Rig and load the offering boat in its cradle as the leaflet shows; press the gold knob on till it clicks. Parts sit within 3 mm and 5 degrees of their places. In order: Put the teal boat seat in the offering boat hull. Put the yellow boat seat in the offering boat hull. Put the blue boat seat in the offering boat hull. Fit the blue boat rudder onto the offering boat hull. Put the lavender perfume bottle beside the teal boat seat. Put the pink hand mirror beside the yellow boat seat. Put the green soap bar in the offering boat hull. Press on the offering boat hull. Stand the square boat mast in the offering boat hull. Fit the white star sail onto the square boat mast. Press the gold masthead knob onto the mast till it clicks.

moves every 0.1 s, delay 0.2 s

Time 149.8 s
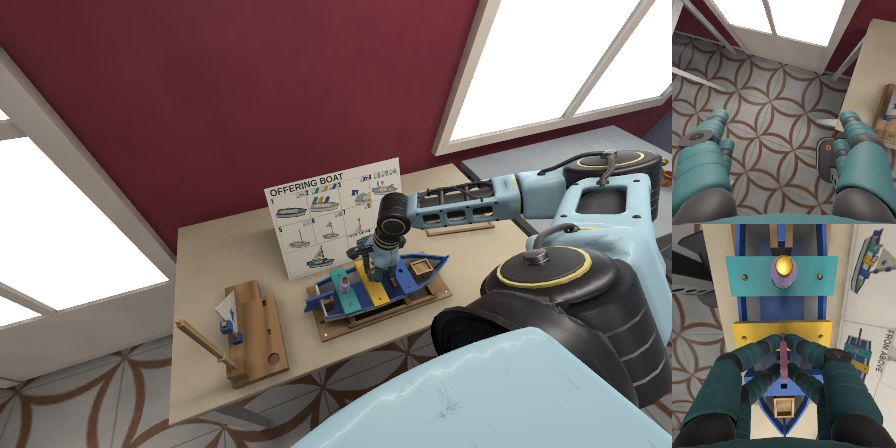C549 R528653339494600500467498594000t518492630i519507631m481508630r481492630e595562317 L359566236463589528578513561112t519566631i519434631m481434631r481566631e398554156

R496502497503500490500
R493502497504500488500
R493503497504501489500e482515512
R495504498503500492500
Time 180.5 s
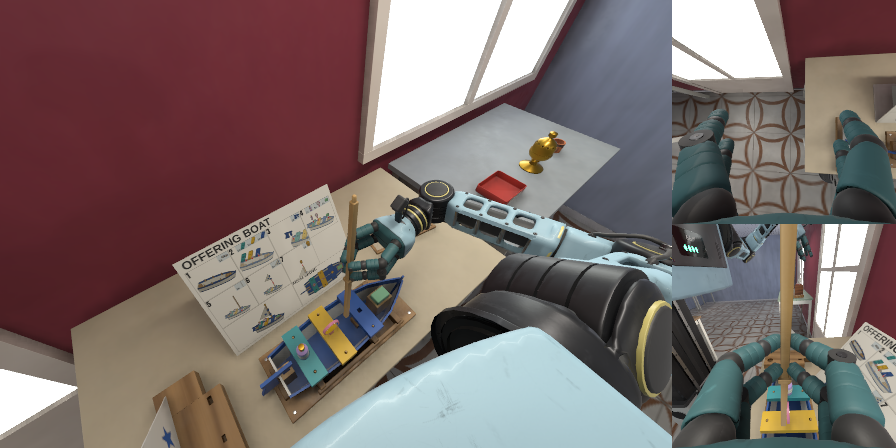C549 R511604313422513439439504579003t518492631i519511631m481510632r481491631e605581293 L359566236463589528578513561112t519566631i519434631m481434631r481566631e398554156

R515530503
R507523501
R503514500i500463473m500462472
R501508500
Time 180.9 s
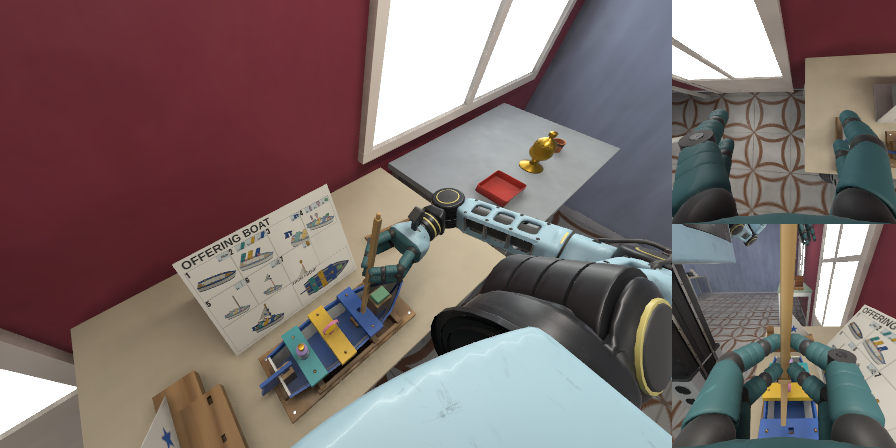C549 R519614316422517440439500579003t518492631i519511631m481510632r481491631e605581291 L359566236463589528578513561112t519566631i519434631m481434631r481566631e398554156

hold
hold
hold
hold
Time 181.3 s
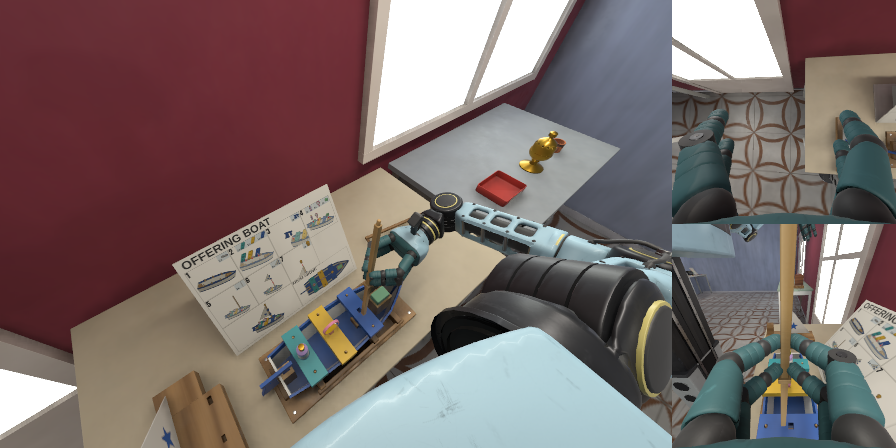C549 R519617316422517440439500579003t518492631i519511631m481510631r481491631e605582291 L359566236463589528578513561112t519566631i519434631m481434631r481566631e398554156

hold
hold
Rt500523487
R500500498
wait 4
R498501503502500500500
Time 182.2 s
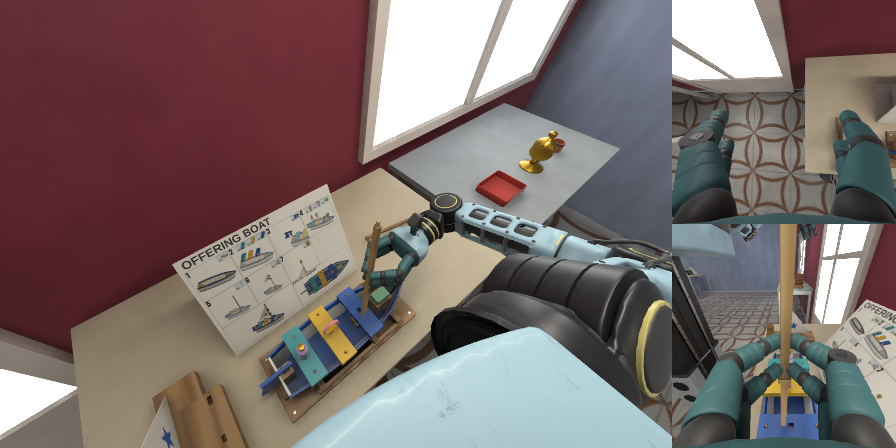C549 R519617316422518440439500579003t519492631i519511631m481510631r481491631e605582291 L359566236463589528578513561112t519566631i519434631m481434631r481566631e398554156

R495504506503500500500
R495506506
R496507503
R498506501
R500506500
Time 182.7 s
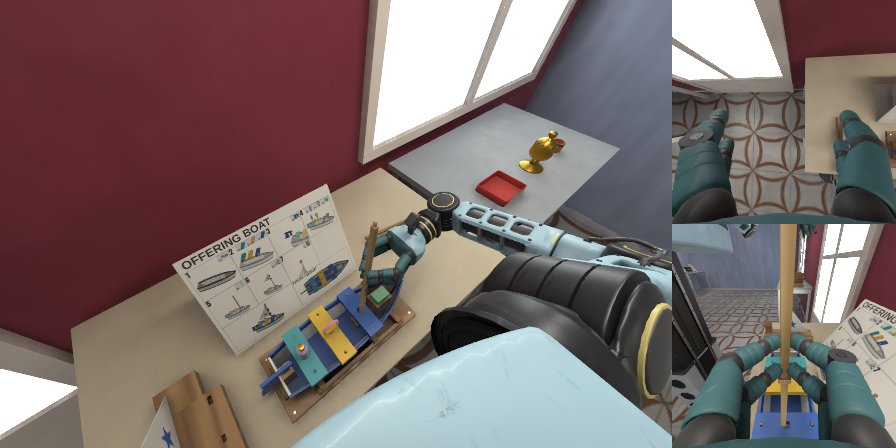C549 R518618317422519440439499579003t519492631i519511631m481510631r481491631e604582293 L359566236463589528578513561112t519566631i519434631m481434631r481566631e398554156

hold
hold
hold
hold
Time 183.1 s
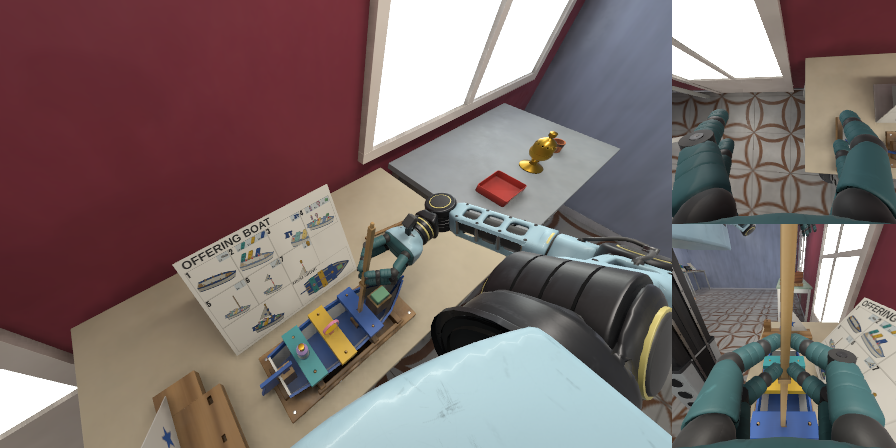C549 R517620318422519440439498579003t519492631i519511631m481510631r481491631e603583294 L359566236463589528578513561112t519566631i519434631m481434631r481566631e398554157

R502497498
R504492495
R506491492
R507492490
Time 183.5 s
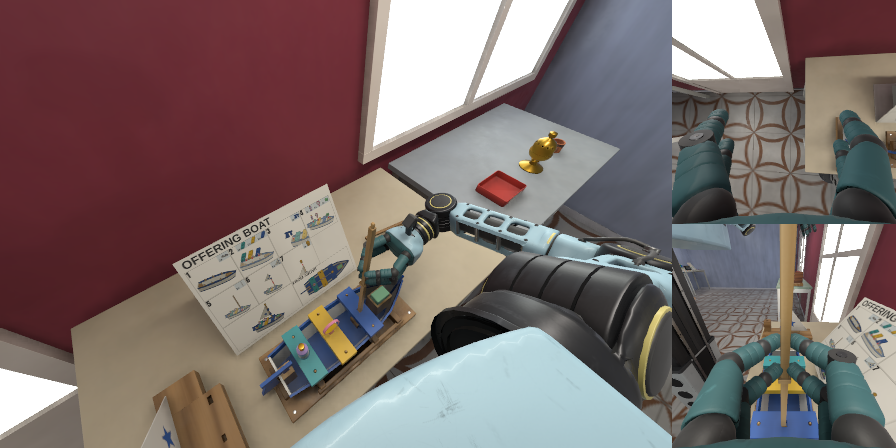C549 R518620318422519440439498579003t519492631i519511631m481510631r481491631e603583293 L359566236463589528578513561112t519566631i519434631m481434631r481566631e398554156

hold
hold
R502499497
hold
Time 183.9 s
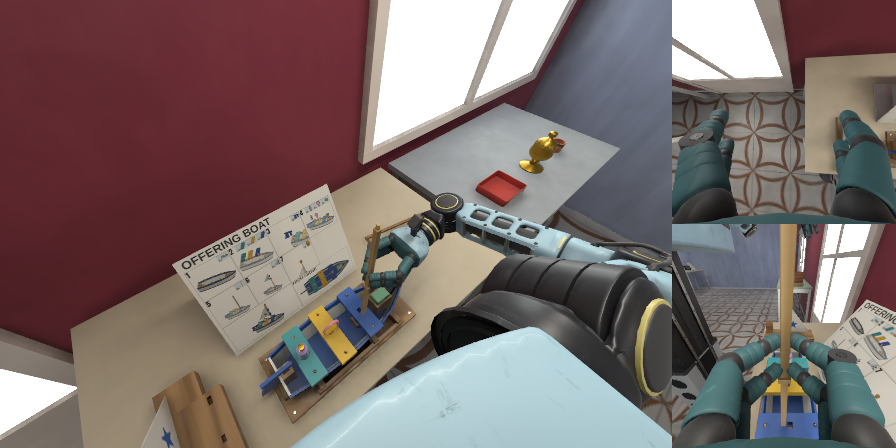C549 R519617315422519440439498579003t519492631i519511631m481510631r481491631e605582290 L359566236463589528578513561112t519566631i519434631m481434631r481566631e398554156

R501500499500500501500
Ri500463472e500497502
hold
hold
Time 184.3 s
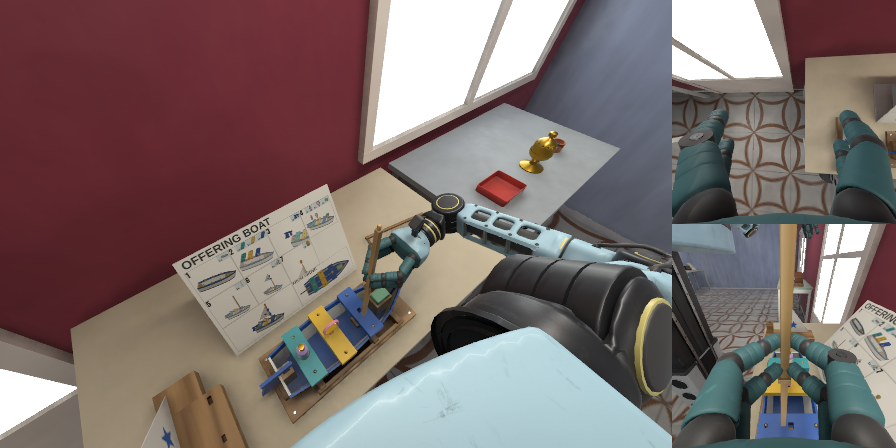C549 R519617315422519440439498579003t519492631i519511631m481510631r481491631e605582289 L359566236463589528578513561112t519566631i519434631m481434631r481566631e398554156

hold
hold
R497501504
R495503509
R494505509
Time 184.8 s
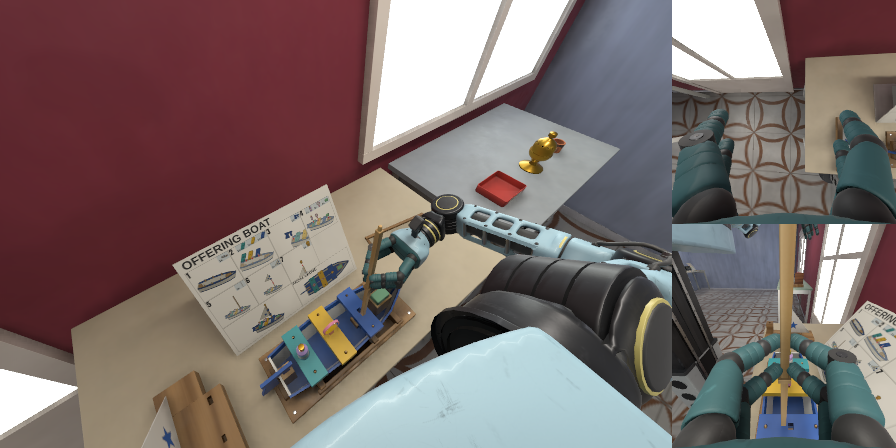C549 R519618315422519440439498579003t519492631i519511631m481510631r481491631e605582290 L359566236463589528578513561112t519566631i519434631m481434631r481566631e398554156

R496506507501501500500
R498507503t500522488m499462471r499534475
R500507501
hold
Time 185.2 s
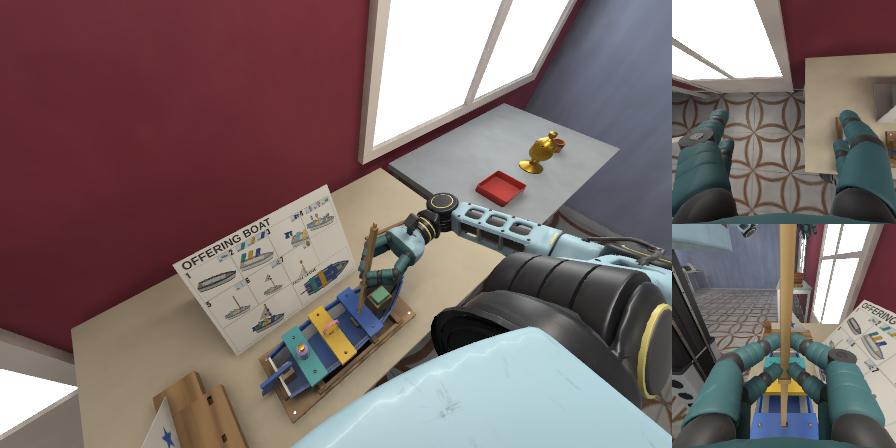C549 R518619318422518440439498579003t519492631i519511631m481510631r481491631e604582293 L359566236463589528578513561112t519566631i519434631m481434631r481566631e398554156

R501503499
hold
hold
hold
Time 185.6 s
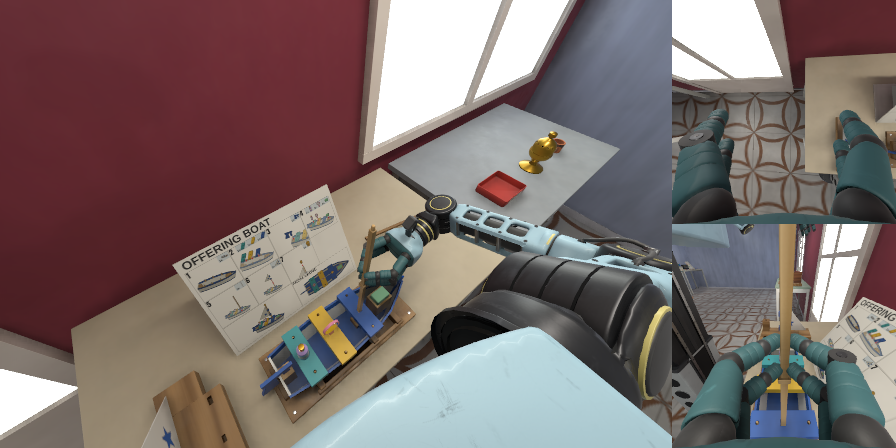C549 R517621318421519441440497580003t519492631i519511631m481510631r481491631e603583293 L359566236463589528578513561112t519566631i519434631m481434631r481566631e398554156

R501510499
R501521499
R500530499
R500533499
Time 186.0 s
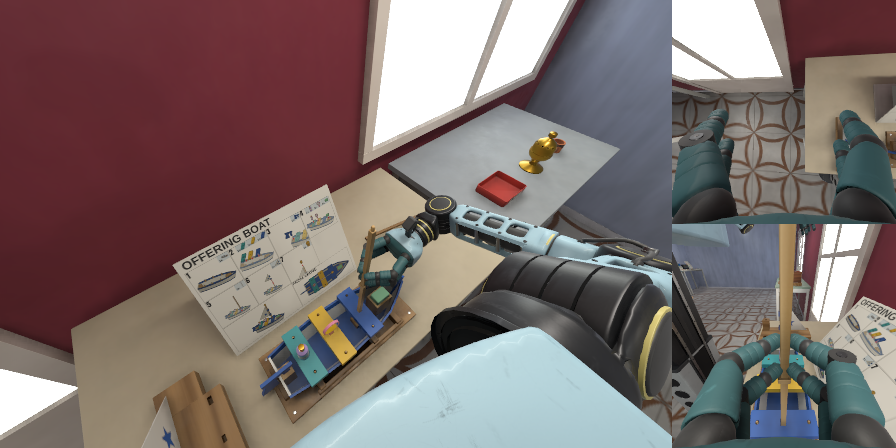C549 R518622318421519441440497580003t519492631i519511631m481510631r481491631e603584293 L359566236463589528578513561112t519566631i519434631m481434631r481566631e398554156

R500528499
R500521499500500499500
R501514499e496505503
R501511499e497503503
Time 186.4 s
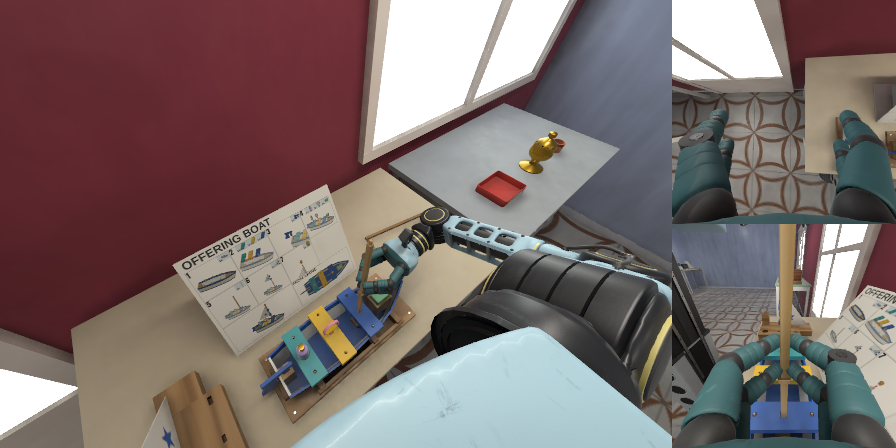C549 R517632318421518441440497580003t519492631i519511631m481510631r481491631e600589293 L359566236463589528578513561112t519566631i519434631m481434631r481566631e398554156

hold
hold
hold
hold
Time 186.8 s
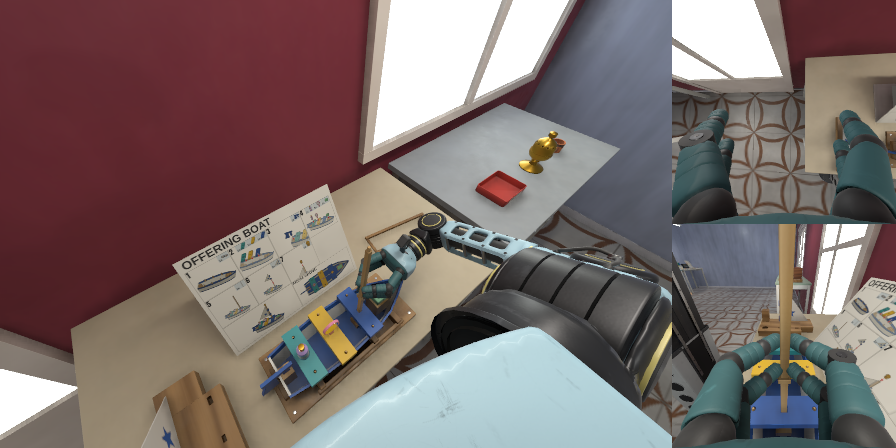C549 R517636318422519441439498580003t519492631i519511631m481510631r481491631e598590294 L359566236463589528578513561112t519566631i519434631m481434631r481566631e398554156

hold
R501504499
R501507499
R501509499
R500508499
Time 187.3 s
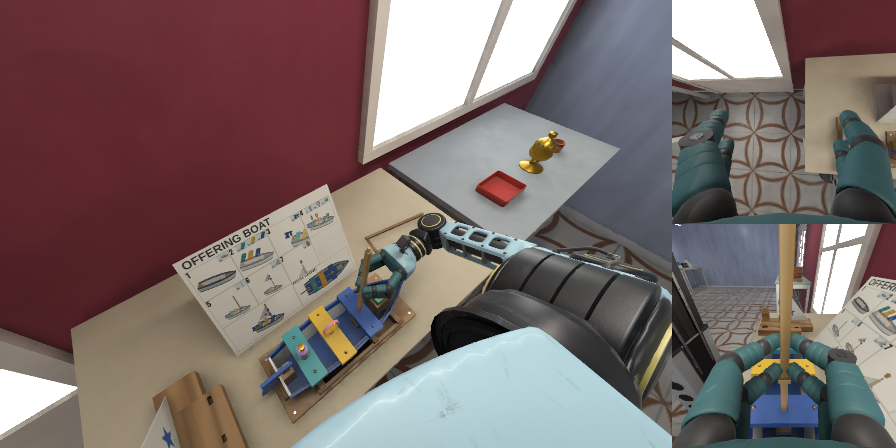C549 R517636318422519441439498580003t519492631i519511631m481510631r481491631e598590294 L359566236463589528578513561112t519566631i519434631m481434631r481566631e398554156

hold
hold
R501501499
hold
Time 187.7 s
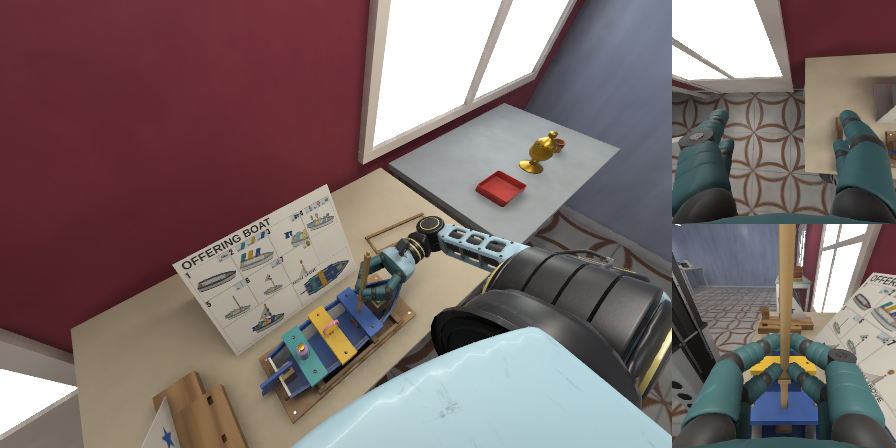C549 R517639318422519441439498580003t519492631i519511631m481510631r481491631e597592294 L359566236463589528578513561112t519566631i519434631m481434631r481566631e398554156

hold
Rt500512495i500479489m500478489r500519490 L506512505502491500500t500488500i500512500m500512500r500488500
R502500501t499500500i500501500m500499500r500499500 L512527510503481500500
R511498507t500498500i500502500m500502500r500498500 L518542517505470500500t500489500i500511500m500511500r500489500
R521495516501501499500t500496500i500504500m500504500r500496500 L523551522505463500500t500489499i500510499m500510499r500490499
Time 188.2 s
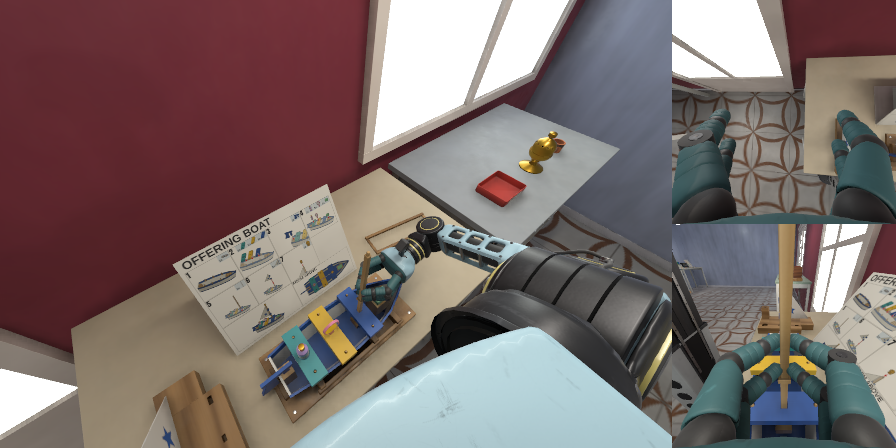C549 R517639318422519441440498580004t519491631i519511631m481510631r481490631e597592294 L360568237462589527575513564105t519560632i519439632m481439632r481561632e398554156

R531490528504504494500t500491499i500508499m500508499r500492499 L525554525504458500500t500489500i500511500m500511500r500489500
R536484538509507488500t500491499i500508500r500492500 L527554527502456499500t500489500i500511500m500511500r500489500
R532478546514511480500t500494500i500504500m500505499r500495500 L527552527500455499500t500488500i500512500m500512500r500488500
R523471551519514475500 L527549527499454500500t500488500i500511500m500511500r500489500
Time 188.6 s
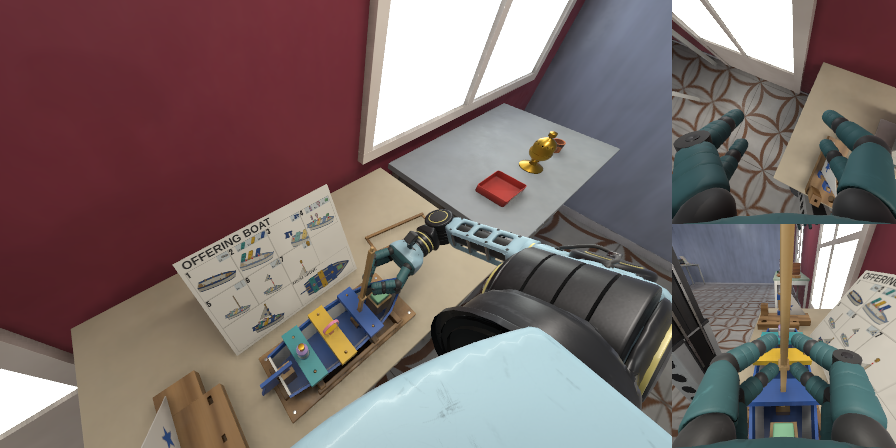C549 R524637324421523443441498581016t519484631i519517631m481516631r481485631e598590295 L366584243454588513543510590078t519546631i519452631m481452631r481548631e395553160

R513463552522516472500e518464497 L527546527497454500500t500488500i500511500m500511500r500489500e473493578
R506456550524516472500e512477493 L528544526495454501500t500489500i500512500m500512500r500488500e482497582
R503449547525517472500e507491492 L528541524494455501500t500495500i500511500m500511500r500489500e489501581
R504444543526517472500e504494496 L529539523493455501500t500496500i500505500m500505500r500495500e497500578
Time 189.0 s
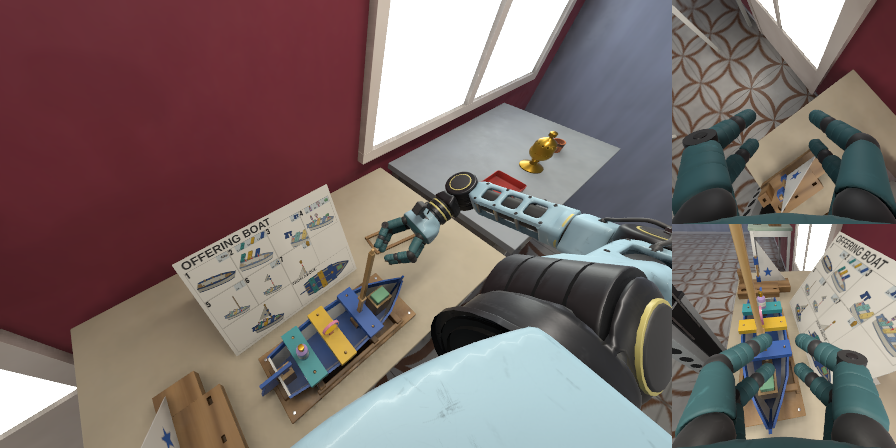C549 R532629340425555463453495588023t519480631i519520631m481519631r481481631e605576296 L375600252455588486494512599051t519532631i519464631m481464631r481536631e385550181

R507439538527517472500e500498501 L530537521492456502500e504497574
R509436534527518473500e499494507 L530536518491456502500t500493498i500507498m500507498r500493498e510496570
R512434530528518473500 L530535514491456503500t500499500i500502500m500502500r500499500e514498563
R513435525528517474500 L530535511490455504500r500498500e516507555
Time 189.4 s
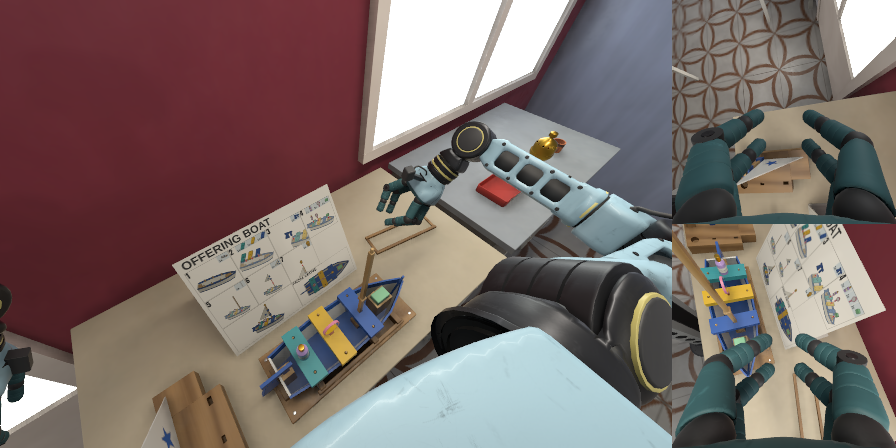C549 R534612355444583495466482592023t519480631i519519631m481519631r481481631e607573294 L384613259468585458447520582039t519527631i519472631m481472631r481528631e382549206

R513439519526516477500 L529534506490455505500e515516544
R512447514522514480500 L529535502490456506500
R510460509517511485500 L529536497490457506500
R507472505512507490500 L529536494489457507500
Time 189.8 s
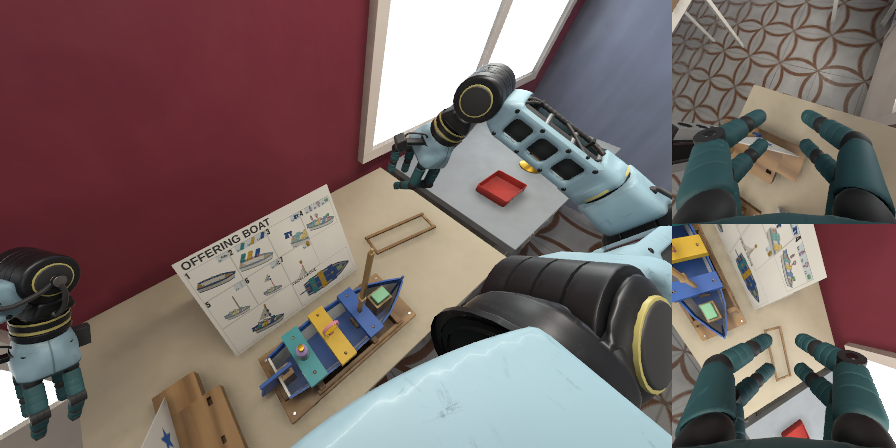C549 R538592364471591530475463589023t519480631i519519631m481519631r481481631e606569297 L395625262491577437413524543036t519526631i519474631m481474631r481526631e387551225

R504484502507504494500 L528536490489457508500
L527536487489457509500
L526535485489457510500
L524534483489458510500
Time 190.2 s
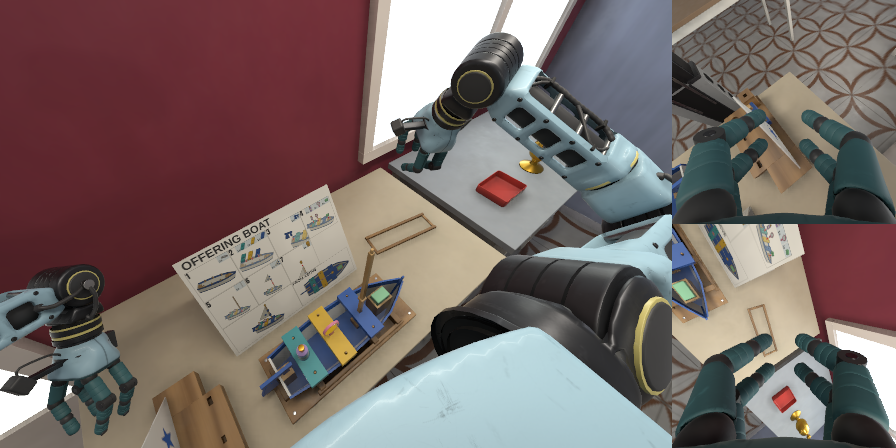C549 R541583367484589544478454586023t519480631i519519631m481519631r481481631e606566301 L405636260517569430402519494036t519526631i519473631m481473631r481526631e390560231

L522532481490463510500
L520529481492469509500
L516523482495480506500
L513517485
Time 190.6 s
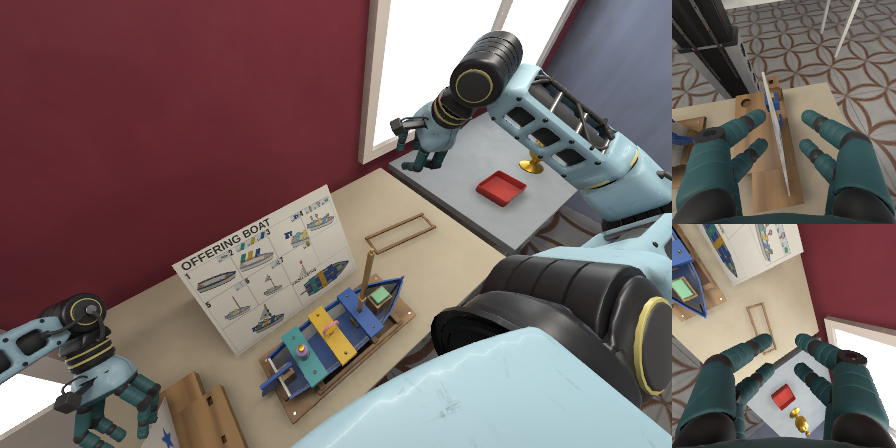C549 R541583367485589544478454586023t519480631i519519631m481519631r481481631e605565301 L413647255541564435413505451036t519526631i519473631m481473631r481526631e390568228

R500499499 L508510490
hold
hold
hold
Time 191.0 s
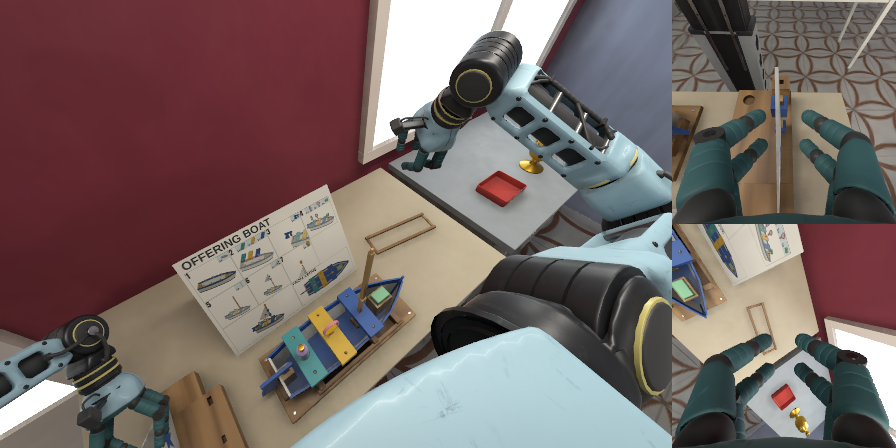C549 R541583367485589544478454586023t519480631i519519631m481519631r481481631e605565301 L417653251546564438420499440036t519526631i519473631m481473631r481526631e389571224

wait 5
R500500498 L499500498
hold
hold
hold
R500499498 L500499498
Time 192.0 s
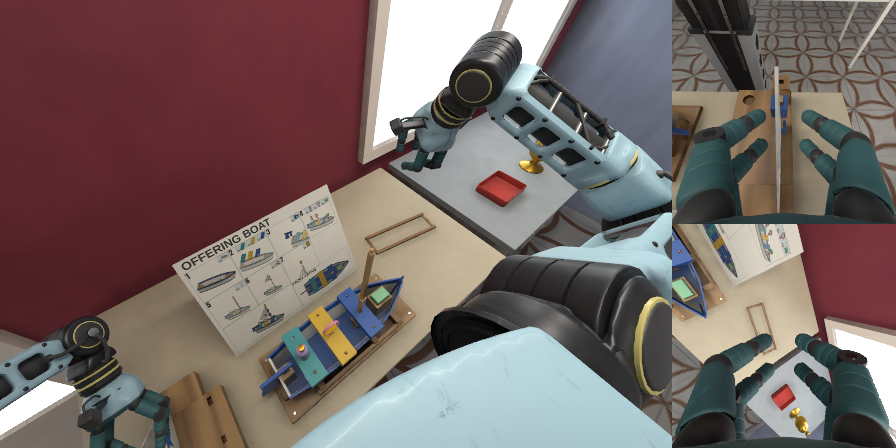C549 R541583367485589544478454586023t519480631i519519631m481519631r481481631e605565301 L417653251546564438420500440036t519526631i519473631m481473631r481526631e389571224

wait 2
L505505496
L510511492
L514516488501500500500
L514517486
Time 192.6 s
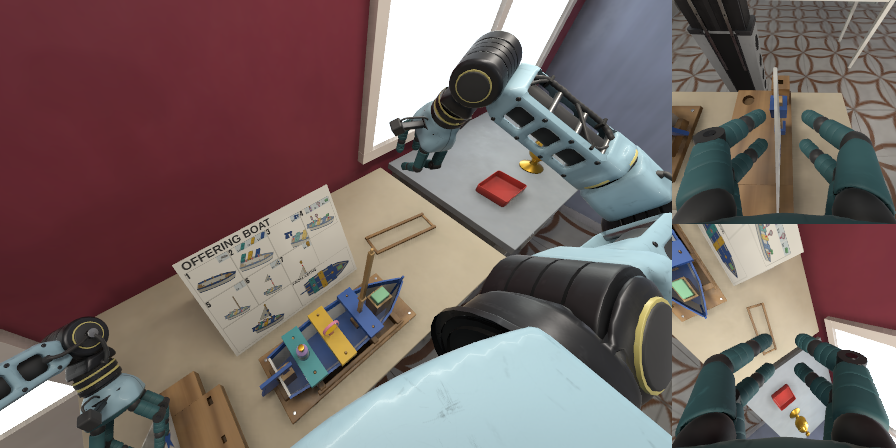C549 R541583367485589544478454586023t519480631i519519631m481519631r481481631e605565301 L417653250546564439420500440036t519526631i519473631m481473631r481526631e389571224

L511514487
L508510490
L505506493
hold
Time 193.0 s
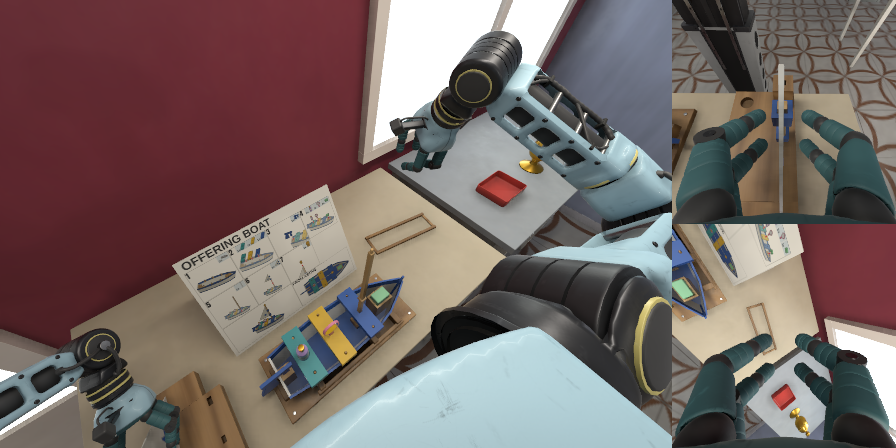C549 R541583367485589544478454586023t519480631i519519631m481519631r481481631e605565301 L421658247546564439420500440036t519526631i519473631m481473631r481526631e389573222

hold
Lt500495500i500506500m500506500r500495500
hold
Lt500495500i500506500m500506500r500495500
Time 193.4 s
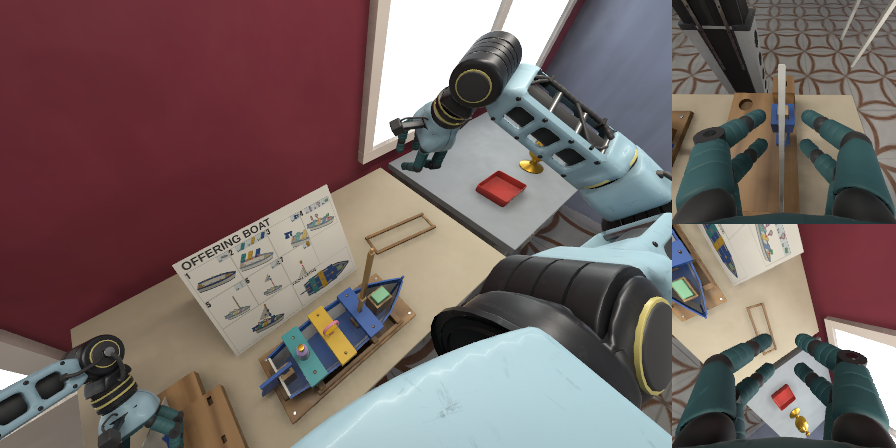C549 R541583367485589544478454586023t519480631i519519631m481519631r481481631e605565301 L423660246546564439420500440036t519526631i519473631m481473631r481526631e389574222

Lt500495500i500506500m500506500r500495500
Lt500495500i500506500m500506500r500495500
Lt500495500i500506500m500506500r500495500
Lt500495500i500501500m500506500r500495500
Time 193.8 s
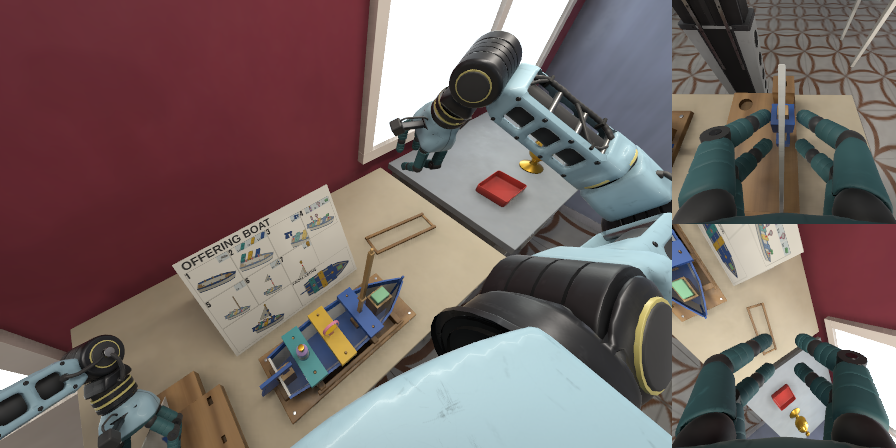C549 R541583367485589544478454586023t519480631i519519631m481519631r481481631e605565301 L423660246546564439420500440024t519520631i519480631m481480631r481520631e389574222

Lt500499500m500506500r500495500
Lm500506500r500495500
Lt500501499m500506500r500495500
Lm500506500r500495500
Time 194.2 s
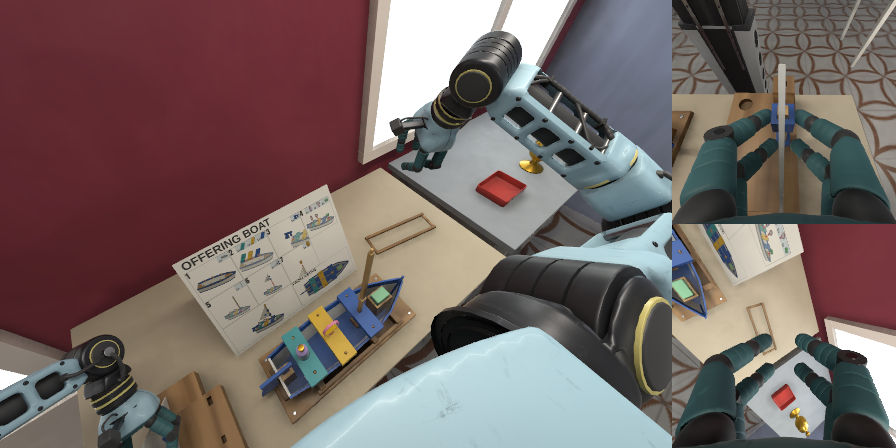C549 R541583367485589544478454586023t519480631i519519631m481519631r481481631e605565301 L423660246546564439420500440019t519516632i519481632m481487631r481515631e389574222

Li500501499m500506500r500495500
Lm500500499r500495500
Lr500497500
Lt500491497i500516494m500516492r500486493
